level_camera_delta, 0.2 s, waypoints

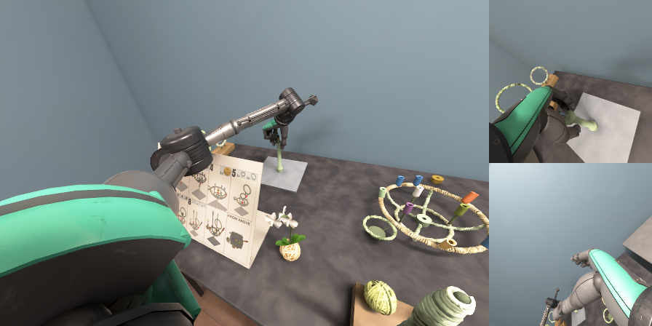R 432 -13 0, -58 -4 81, 81 5 58, 96, tips 15 -12 123, 21 106 124, 4 106 125, -13 107 122, -28 104 102. L 85 367 624, 1 100 0, 44 0 -90, 30, tips 15 -24 125, 24 -70 126, 6 -69 125, -10 -40 66, -21 -40 59. Base. Head 48 28. Camera 521, -9 57 81, 99 15 0

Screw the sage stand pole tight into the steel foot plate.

R500500500 L500500499499500500499t500497500i500503500m500502500l500501501 B500500500 E500500
